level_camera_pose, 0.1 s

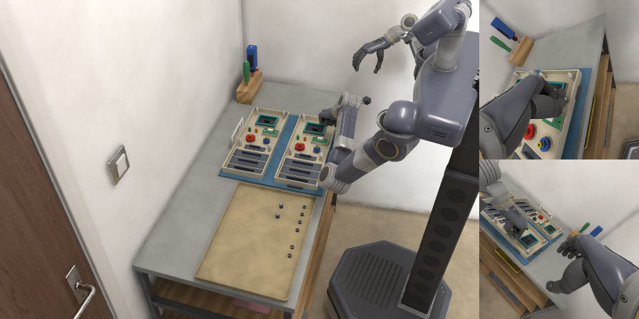R 475 995 1656, -21 97 -14, -98 -21 0, 66, tips 14 6 125, 21 87 126, 4 87 125, -12 88 122, -28 89 109. L 320 1168 1482, 0 100 0, 39 0 -92, 0, tips 35 -65 102, 21 -42 64, 5 -40 64, -10 -37 59, -22 -37 55. Base. Camera 1228, -3 66 75, 100 5 0
R619749664479597486402479500066t500500500i500500500m500500500r500500500l500500500 L580792620500600500539500408000t500500500i500500500m500500500r500500500l500500500 B500500500

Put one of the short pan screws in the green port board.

Rr500501500l501501500 L574791608500600500539499408000t499500500m501500500r500500501l501500500
